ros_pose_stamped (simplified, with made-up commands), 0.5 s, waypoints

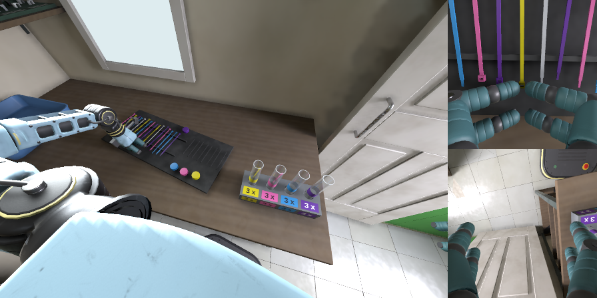R 327 -384 251, 0 0 -100, 0 100 0, 112, tips 19 -66 131, 19 66 131, -19 66 131, -19 -66 131. L 310 568 14, 12 0 -99, 0 -100 0, 4, tips 19 10 109, 19 -10 109, -19 -10 109, -19 11 109. Base. Head 26 53. Camera 117 33 566, 53 26 -80, 44 -90 0
right_pose: {position: {x: 0.3270, y: -0.3841, z: 0.2511}, orientation: {x: 0.000, y: -1.000, z: 0.000, w: 0.001}}
right_gripper: {position: 0.1117}
right_thumb: {thumb_x: 0.0186, thumb_y: -0.0658, thumb_z: 0.1312}
right_index: {index_x: 0.0186, index_y: 0.0657, index_z: 0.1312}
right_middle: {middle_x: -0.0186, middle_y: 0.0657, middle_z: 0.1312}
right_ring: {ring_x: -0.0186, ring_y: -0.0657, ring_z: 0.1312}
left_pose: {position: {x: 0.3101, y: 0.5677, z: 0.0145}, orientation: {x: 0.998, y: -0.002, z: 0.062, w: 0.002}}
left_gripper: {position: 0.0044}
left_thumb: {thumb_x: 0.0186, thumb_y: 0.0101, thumb_z: 0.1088}
left_index: {index_x: 0.0186, index_y: -0.0104, index_z: 0.1091}
left_middle: {middle_x: -0.0186, middle_y: -0.0104, middle_z: 0.1087}
left_ring: {ring_x: -0.0186, ring_y: 0.0105, ring_z: 0.1090}
base: {forward: 0.0000, left: 0.0000, turn_left: 0.000}
head: {pan: 0.454, tilt: 0.933}

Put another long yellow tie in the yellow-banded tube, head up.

left_pose: {position: {x: 0.3109, y: 0.5681, z: 0.0148}, orientation: {x: 0.998, y: -0.002, z: 0.062, w: 0.002}}
left_gripper: {position: 0.0000}
left_thumb: {thumb_x: 0.0186, thumb_y: 0.0053, thumb_z: 0.1082}
left_index: {index_x: 0.0186, index_y: -0.0041, index_z: 0.1075}
left_middle: {middle_x: -0.0186, middle_y: -0.0050, middle_z: 0.1080}
left_ring: {ring_x: -0.0186, ring_y: 0.0040, ring_z: 0.1073}
base: {forward: 0.0000, left: -0.0002, turn_left: 0.000}
